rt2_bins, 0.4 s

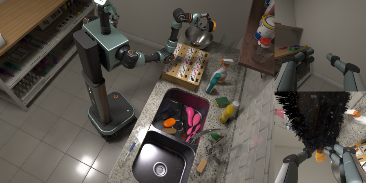R 625 -393 1366, 81 -49 -32, -44 -14 -89, 18, tips 0 -19 144, 12 19 146, -12 13 146. L 406 450 1061, 56 82 11, 83 -55 -7, 32, tips 0 25 145, 12 -24 147, -12 -23 146. Base. Camera -476 -923 2193, 37 40 -84, 77 -63 4

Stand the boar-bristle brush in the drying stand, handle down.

0 128 128 128 128 128 128 249 128 128 128 128 128 128 128 128 128 128 128 128 128 128 128 190 128 128 128 128 128 128 128 128 128 134 145 140
